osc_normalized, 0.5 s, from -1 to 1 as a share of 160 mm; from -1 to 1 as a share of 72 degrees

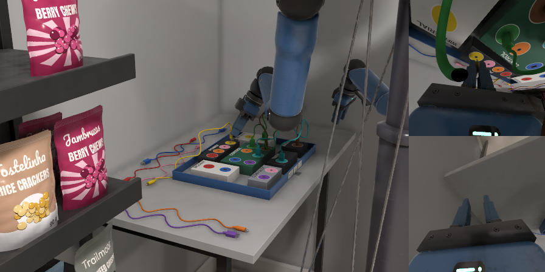R 550 -263 880, 39 -4 -92, -43 87 -22, 32. L 544 173 882, 16 47 -87, -94 33 0, 11. Base. Camera -1048 900 1468, 88 -34 -33, -36 -93 -1

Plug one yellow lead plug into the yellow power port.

[0.000, 0.000, 0.000, 0.000, 0.000, 0.000, 0.33, 0.020, 0.002, -0.047, 0.000, 0.000, 0.000, 1.00, 0.000, 0.000, 0.000]
